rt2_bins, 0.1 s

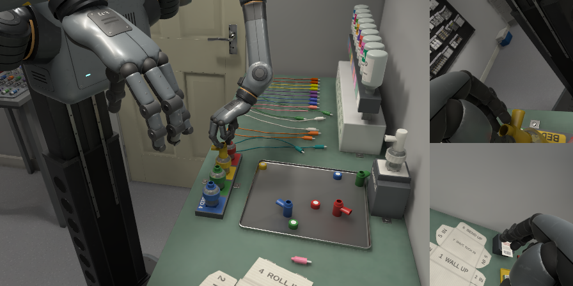R 516 -253 507, 0 0 -100, 100 0 0, 96, tips 17 -13 122, 29 106 123, 6 107 125, -18 107 121. L 271 230 131, 2 -12 -99, 40 91 -11, 14, tips 17 -31 123, 25 -62 124, 6 -60 124, -14 -43 56. Base. Camera 851 -529 729, -53 66 -53, 79 61 -4

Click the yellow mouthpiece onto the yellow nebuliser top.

0 128 128 128 128 128 128 0 128 128 128 128 128 128 128 128 128 128 128 128 135 127 131 129 129 126 189 128 130 128 128 126 128 128 126 128 128 129 130 128 128 128
